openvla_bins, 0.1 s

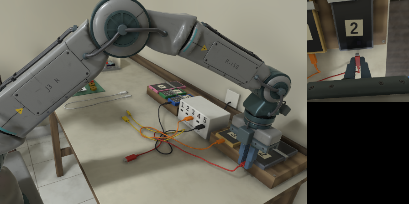R 245 159 639, -6 89 44, 52 41 -75, 11. Base. Camera 1278, 8 -89 -44

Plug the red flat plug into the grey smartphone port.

129 127 128 129 130 127 1 128 128 128
